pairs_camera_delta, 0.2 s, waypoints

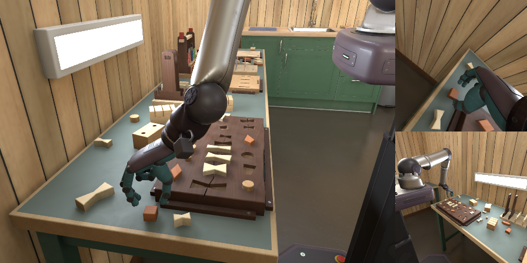R -100 139 584, 0 90 43, -100 -3 7, 40, tips 15 19 124, 23 75 125, 6 75 125, -10 40 66, -22 39 59. Base. Camera 429, -1 -90 -43

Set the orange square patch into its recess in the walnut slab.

position x=+0 y=+20 z=+10 rotation rx=+0.3 ry=+0.0 rz=-0.4 grip=-8 thumb thumb_x=+0 thumb_y=+4 thumb_z=+0 index index_x=+0 index_y=-4 index_z=+0 middle middle_x=+0 middle_y=-5 middle_z=+0 ring ring_x=+0 ring_y=+1 ring_z=+0 little little_x=+1 little_y=+0 little_z=-1 | base forward=-1 left=+0 turn_left=+0.0
